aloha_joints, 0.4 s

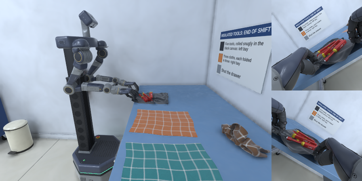R joints 16 -31 -26 111 -2 -11 -5, 419 -82 855, 56 16 -81, 82 6 57, 0, tips 15 46 121, 22 57 126, 4 54 124, -13 51 122, -27 53 109. L joints 15 -31 -23 112 4 -11 -10, 421 93 855, 56 -15 -81, -82 5 -58, 0, tips 14 -45 122, 21 -57 125, 4 -53 124, -13 -50 121, -27 -52 109. Torso joints 602. Base. Camera 587 -1226 1282, -12 95 -30, 99 12 -4
[0.263, -0.537, -0.398, 1.947, 0.066, -0.189, -0.176, 0.00, 0.014, -0.045, 0.122, 0.021, -0.057, 0.125, 0.004, -0.053, 0.124, -0.013, -0.050, 0.121, -0.027, -0.052, 0.109, 0.286, -0.544, -0.446, 1.944, -0.040, -0.190, -0.094, 0.00, 0.015, 0.046, 0.121, 0.022, 0.057, 0.126, 0.004, 0.054, 0.124, -0.013, 0.051, 0.122, -0.027, 0.053, 0.109, 0.602, 0.000, 0.000, 0.000]

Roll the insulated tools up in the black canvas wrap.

[0.278, -0.530, -0.409, 1.953, 0.063, -0.217, -0.172, 0.00, 0.017, -0.058, 0.116, 0.020, -0.046, 0.121, 0.004, -0.050, 0.123, -0.013, -0.050, 0.121, -0.028, -0.053, 0.109, 0.300, -0.539, -0.460, 1.954, -0.046, -0.220, -0.092, 0.00, 0.017, 0.057, 0.116, 0.021, 0.046, 0.121, 0.004, 0.052, 0.123, -0.013, 0.051, 0.122, -0.027, 0.053, 0.109, 0.602, 0.000, 0.000, 0.000]
